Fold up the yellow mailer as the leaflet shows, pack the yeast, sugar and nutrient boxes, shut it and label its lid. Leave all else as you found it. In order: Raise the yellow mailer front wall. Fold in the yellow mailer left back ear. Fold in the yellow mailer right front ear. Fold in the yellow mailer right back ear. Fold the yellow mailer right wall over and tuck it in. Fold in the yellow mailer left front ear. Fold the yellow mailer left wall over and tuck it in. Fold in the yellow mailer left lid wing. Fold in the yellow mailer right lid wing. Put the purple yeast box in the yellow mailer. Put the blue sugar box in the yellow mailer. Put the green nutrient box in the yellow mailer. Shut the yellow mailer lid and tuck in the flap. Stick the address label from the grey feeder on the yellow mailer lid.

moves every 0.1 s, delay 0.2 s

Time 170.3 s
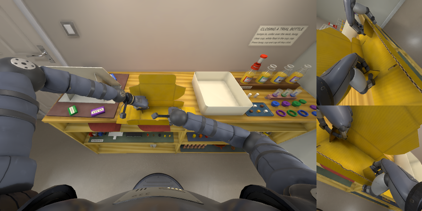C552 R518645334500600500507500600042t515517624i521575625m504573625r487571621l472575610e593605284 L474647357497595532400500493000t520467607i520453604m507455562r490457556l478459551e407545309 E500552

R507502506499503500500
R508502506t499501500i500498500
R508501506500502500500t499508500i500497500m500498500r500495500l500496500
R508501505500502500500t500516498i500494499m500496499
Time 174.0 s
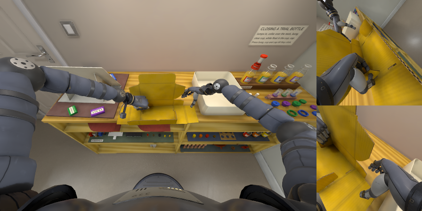C552 R546640366469594485455500589078t515500625i521593625m504593625r487594622l473592608e610587283 L474647356498595531400500493000t520467607i520453604m507455562r490457556l478459551e407545308 E500552

R497501475503506494500
R494501475502507494500
R488502476502507494500
R484501478502508493500
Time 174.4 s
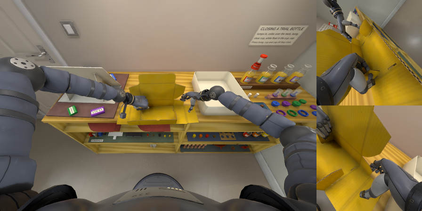C552 R544642358474596489460500592078t515500625i521594625m504593625r487594622l473592608e614586279 L474647356498595531400500493000t520467607i520453604m507455562r490457556l478459551e406545308 E500552

R480501481502508492500
R479501485502508492500i501497501
R485501492
Ri501496501
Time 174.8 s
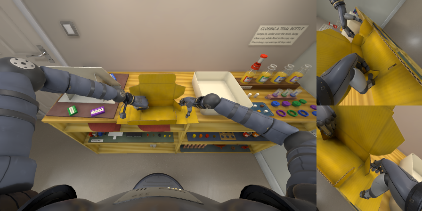C552 R538642348485599496472500596079t515500625i521595625m504593625r487594622l473592608e614590276 L474647356498595531400500493000t520467607i520453604m507455562r490457556l478459551e406545308 E500552

hold
hold
Ri501496500 L497508499
R498502501500500500500 L497504499
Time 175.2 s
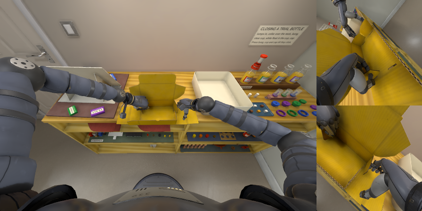C552 R535642346487599497475500597079t515500625i521594626m504593625r487594622l473592608e613591277 L474647356498595531400500493000t520467607i520453604m507455562r490457556l478459551e406545308 E500552

R494501499500502498500 L497503499
R490501495500503497500e493503506
R487501493500504497500e491504507
R487501493500504497500i501501500 L498503499
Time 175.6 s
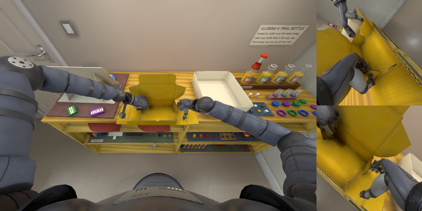C552 R534642345488599497477500597077t515500625i521591625m504593625r487594622l473592608e612591277 L474647355498595531400500493000t520467608i520453605m507455563r490457556l478459551e406544307 E500552

R490501496500502498500
R495501499i502502500 L500504500
L500509500
R498501500i503502500 L500515500
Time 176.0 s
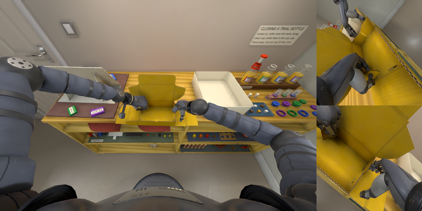C552 R531642343492600499483500598077t515500625i520591625m504593625r487594622l473592608e610593278 L473647355498595531400500493000t520467608i520453605m507455563r490457556l478459551e406545307 E500552

R498501501500499500500i503502500
L499515499
Ri503501500
hold
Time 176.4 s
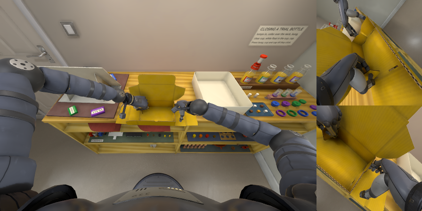C552 R531642343492600499483500599078t515500625i520593625m504593625r487594622l473592608e609594279 L474647356498595532400500493000t520467608i520453605m507455563r490457556l478459551e406545308 E500552

R500499501t500503500i502496500m500496500r500496500l500495501
R512489495t500511500i501488500m500488500r500488500l500487501 L498515499496501500500
R524480489501498500500m500488500r500488500 L498515500492501500500
R529488483503498499500t500510500i499488500m500488500r500488500 L499515500491501500500
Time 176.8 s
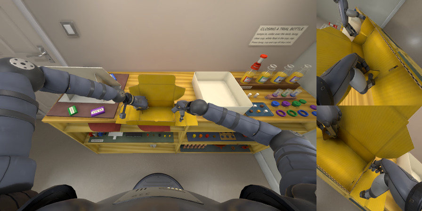C552 R532642343491600499483500598075t515502625i521592625m504591625r487591622l473588610e612592278 L474647356498595531400500493000t520467608i520453605m507455562r490457556l478459551e407545308 E500552

R525503479504498499500t500510500i500490500m500490500r500490500 L499515500491500499500
R520513477504498499500t500510500i500495500m500495500r500495500l500497500 L498515499490500499500
R518516476505498499500t500503500m500499500r500496500 L498515499490501500500
R518516476505497499500t501507499i500494499m500496499 L499514499490501500500
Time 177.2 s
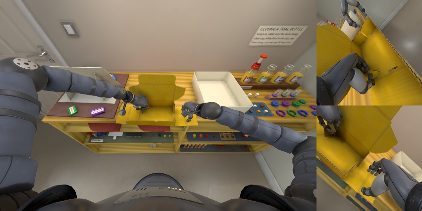C552 R542638334492600504480495598046t515515625i521576625m504576625r487576622l473579609e622587266 L474647356498598520400499492000t519467608i520453605m507454561r490457556l478459551e408546309 E500552

R519516476505497499500t500502500i500498500m500498500 L499514499490500499500e501519502
R519516476505498499500t501511498i500495499m500497499 L499514499491500499500
R518517476505498499500t500499500i500501500m500500501 L498515499
R517519479505498500500t500498500
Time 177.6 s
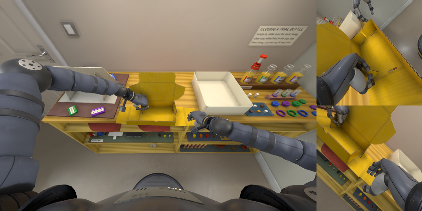C552 R550644323494599512476487596036t515521624i521572625m504573625r487574622l473576609e629582253 L474648356498599511400499493000t519467608i520453606m507454561r490457556l479459550e409548310 E500552

R516522482506497500500i500502501
R512528488506497500500
R508534495505497501500m500500499
R504540501505496502500e494518495
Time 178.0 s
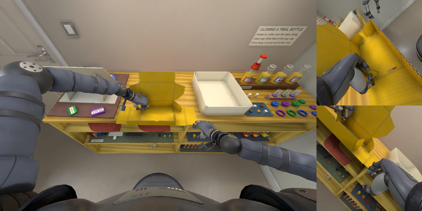C552 R558652314494598521473478594037t515521624i521573625m504573626r487574622l473576609e632580244 L474648356498599511400498494000t519467608i520453606m507454561r490457556l479459550e409549310 E500552

R502542506505496501500
R500536510504497501500
R500526514503498501500
R500516520
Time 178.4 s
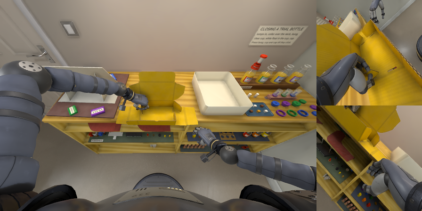C552 R559668314490596528468471590037t515521624i521573626m504573625r487574622l473576609e629588242 L474647356498599511400498494000t519467608i520453606m507454561r490457556l479459550e409548310 E500552

R500509522
R500504516
hold
hold
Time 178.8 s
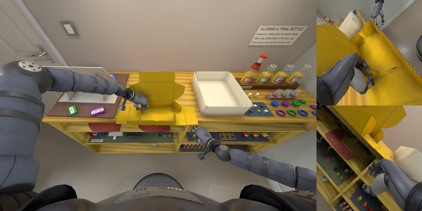C552 R559674321489595530467468589037t515521624i521573626m504573625r487574622l473576609e626593244 L474647356498599511400498494000t519467608i520453606m507454561r490457556l479459550e409548310 E500552

hold
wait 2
R501501502
hold
hold
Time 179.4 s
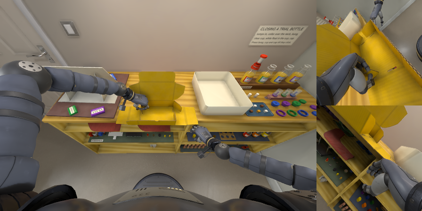C552 R559674321489595530467469589037t515521624i521573626m504573625r487574622l473576609e626593244 L474647356498599511400498494000t519467608i520453606m507454561r490457556l479459550e409548310 E500552

hold
R503487504498497500500
R505472505497495499500 L498515499
R505464506497493498500 L498516499
R502465506496492498500
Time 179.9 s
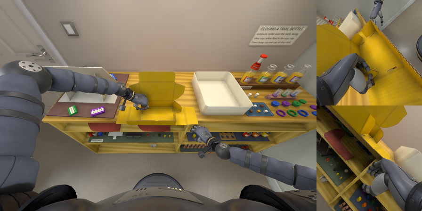C552 R560672321489595529466469589037t515521624i521573626m504573625r487574622l473576609e627591245 L474647356498599511400498494000t519467608i520453606m507454561r490457556l479459550e409548310 E500552

R499465506495490498500
R496466505494488497500
R494468506494487496500
R492472507494486496500
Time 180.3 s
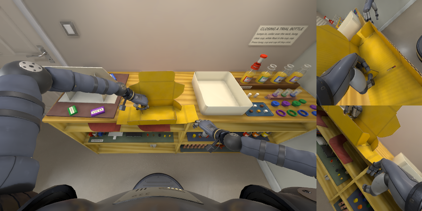C552 R561655322489597521453476585037t515521624i521573626m504573625r487573622l473576609e633573250 L474647356498599510400498493000t519467608i520453606m507454561r490457556l478459550e409548310 E500552

R491475508494484496500e501474518
R490476510494483497500e499476520
R489479512496482497500
R488483512497481498500
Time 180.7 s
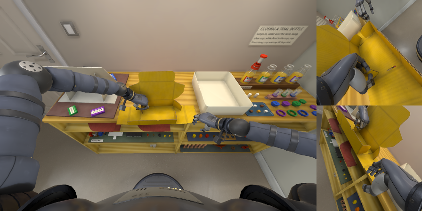C552 R558643324491599511434486574037t515521624i521573626m504573625r487574622l473576609e633563257 L474648356498599510400498493000t519467608i520453606m507454561r490457556l478459550e409548310 E500552

R488486512499481500500
R487487513500481501500
R487490514500481502500
R487492516501481503500
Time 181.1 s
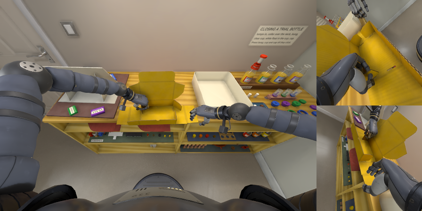C552 R553635327491599506417489554037t515521624i521573626m504573625r487574622l473576609e631559265 L474648356498599510400498493000t519467608i520453606m507454561r490457556l478459550e409548310 E500552

R487495517501481504500
R487496517501482505500
R486497518501483507500
R485499518501483509500
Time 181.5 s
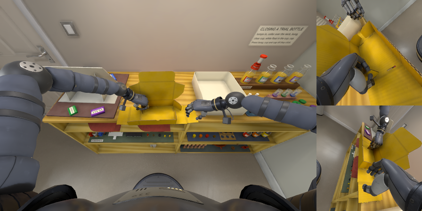C552 R547631333485599505406484529037t515521624i521573626m504573625r487574622l473576609e627563273 L474648356498599510400498493000t519467608i520453606m507454561r490457556l478459550e409548310 E500552

R484501519501484511500
R485502520501486512500
R487502521501489514500e481518519
R489503520500491515500
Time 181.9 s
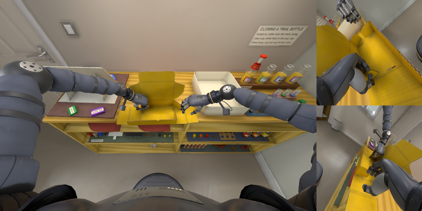C552 R540630339470595501405470506037t515521624i521573626m504573625r487574622l473576609e620571281 L474648356498599510400498493000t519467608i520453606m507454561r490457556l478459550e409548310 E500552

R493503514500494510500
hold
hold
hold
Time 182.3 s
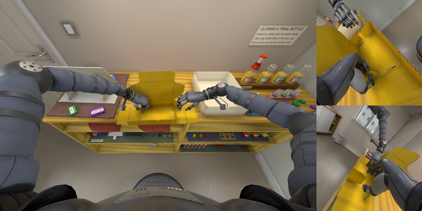C552 R536630345455589498411455495037t515521624i521573626m504573625r487574622l473576609e614576286 L474647356498599510400498493000t519467608i520453606m507454561r490457556l478459550e409548310 E500552

R493502509499502503500
R485503515499503506500e489517503
R480506515499502506500e484524504
R480508512500502504500e485520504
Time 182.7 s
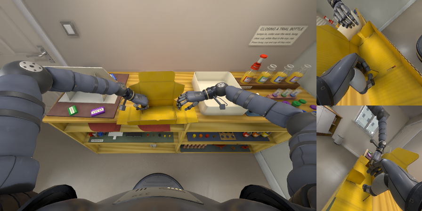C552 R534630347452588498412452496037t515521624i521573626m504573625r487574622l473576609e612579287 L474648356498599510400498493000t519467608i520453606m507454561r490457556l478459550e409548310 E500552

R482509510500501502500e487513505
R484511509500500499500
R487512507500500494500
R490510506500500490500
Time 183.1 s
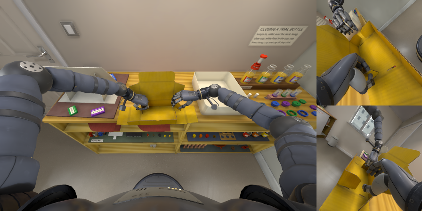C552 R526633351448585499415448498037t515521624i521573626m504573625r487574622l473576609e606585289 L474648356498599510400498493000t519467608i520453606m507454561r490457556l478459550e409548310 E500552

R492508504500500485500
R494508503500500482500
R494508503501501481500
R494509503501501480500e492477516
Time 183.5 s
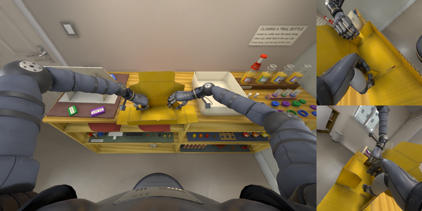C552 R523636352460592499408460498037t515521624i521573626m504573625r487574622l473576609e604583292 L474648356498599510400498493000t519467608i520453606m507454561r490457556l478459550e409548310 E500552

R495509503500500480500e488476518
R496509503500500481500e485479518
R496510503500500481500e483480517
R496510503500500482500t500504500i500495500m500497500r500496500l500497500
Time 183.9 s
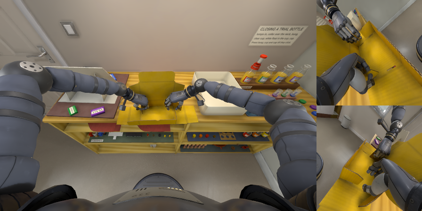C552 R522640352491600500400491498037t515521624i521573626m504573625r487574622l473576609e599571301 L474648356498599510400498493000t519467608i520453606m507454561r490457556l478459550e409548310 E500552

R498508503500500488500t500505500i500494500m500496500r500495500l500496500
R500507503500500495500i500494499m500496500r500495500l500496500
R502506503t500504500i500494499m500496500r500495500l500496500
R502506502500500499500t500503500i500495500m500496500r500495500l500495500
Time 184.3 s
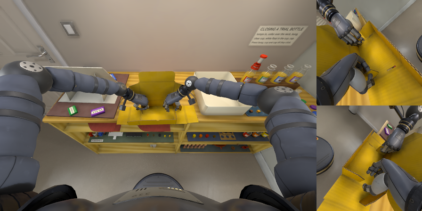C552 R522643352512599501401512498030t515524624i521568626m504570625r487570622l473573609e594567305 L474648356498599510400498493000t519467608i520453606m507454561r490457556l478459550e409548310 E500552

R502506502t500503500m500496500r500495500l500495500
R501505503t500504500i500496500m500496500r500495500l500495500
R502505503t500504500i500495500m500496500r500495500l500495500
R502504503499500500500t500504500i500495500m500496500r500495500l500495500
